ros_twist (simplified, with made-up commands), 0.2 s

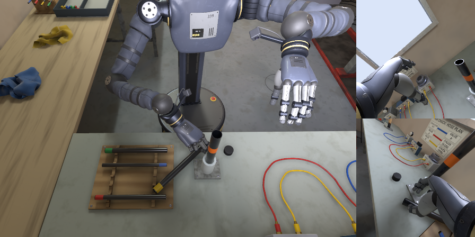R 582 -102 824, 10 23 -97, 77 60 22, 42, tips 15 18 124, 24 75 125, 6 75 125, -10 40 66, -21 39 60. L 653 74 1111, 47 -16 -87, -82 28 -50, 96, tips 15 12 123, 21 -106 124, 4 -106 125, -13 -107 122, -28 -104 102. Base. Camera 927 -221 1530, -56 7 -83, 14 99 -1

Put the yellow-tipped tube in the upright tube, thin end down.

right_twist: {linear: {x: -0.001, y: -0.003, z: -0.066}, angular: {x: 0.02, y: -0.06, z: 0.00}}
right_gripper: {position: 0.042}
right_thumb: {thumb_x: 0.000, thumb_y: 0.000, thumb_z: 0.000}
right_index: {index_x: 0.000, index_y: 0.000, index_z: 0.000}
right_middle: {middle_x: 0.000, middle_y: 0.000, middle_z: 0.000}
right_ring: {ring_x: 0.000, ring_y: 0.000, ring_z: 0.000}
right_little: {little_x: 0.000, little_y: 0.000, little_z: 0.000}
left_twist: {linear: {x: 0.000, y: 0.000, z: 0.000}, angular: {x: 0.00, y: 0.00, z: 0.00}}
left_gripper: {position: 0.096}
left_thumb: {thumb_x: 0.000, thumb_y: 0.000, thumb_z: 0.000}
left_index: {index_x: 0.000, index_y: 0.000, index_z: 0.000}
left_middle: {middle_x: 0.000, middle_y: 0.000, middle_z: 0.000}
left_ring: {ring_x: 0.000, ring_y: 0.000, ring_z: 0.000}
left_little: {little_x: 0.000, little_y: 0.000, little_z: 0.000}
cmd_vel: {linear: {x: 0.000, y: 0.000}, angular: {z: 0.00}}
